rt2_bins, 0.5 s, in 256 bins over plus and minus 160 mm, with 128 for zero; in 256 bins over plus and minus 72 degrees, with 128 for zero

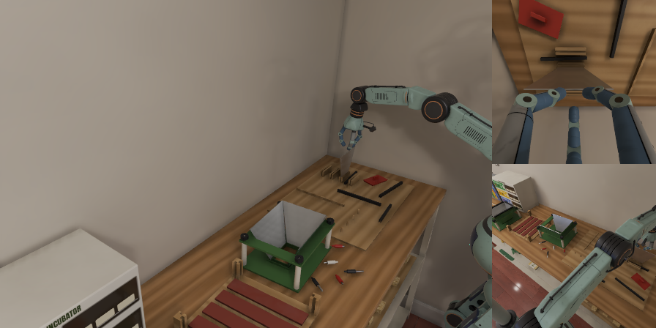R 693 -160 1016, 10 0 -99, 50 87 5, 30, tips 0 -23 146, 20 12 147, -20 11 146. Base. Camera 63 1513 1739, 53 -73 -44, -80 -60 2

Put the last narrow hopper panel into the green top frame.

0 128 128 128 128 128 128 200 128 128 128 128 128 128 128 128 128 128 120 128
